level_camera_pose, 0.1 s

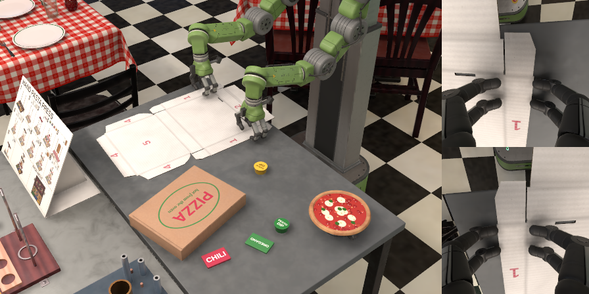R -105 1240 1875, 5 100 -9, 53 -10 -84, 46, tips 18 -33 131, 18 29 130, -18 29 130, -18 -32 131. L 72 1240 1594, -6 100 8, 53 10 -84, 46, tips 18 33 131, 18 -29 130, -18 -29 130, -18 32 131. Base. Camera 1241, -2 63 77, 100 3 0
R474810719505600491553490416046t500500500i500500500m500500500r500500500 L518810648494600508553510416046t500500500i500500500m500500500r500500500 B500500500

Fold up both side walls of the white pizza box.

R487811729506599492556490418037t500504499i500495498m500495498r500507498 L533811661494599509556511418027t500496499i500506498m500506498r500492498
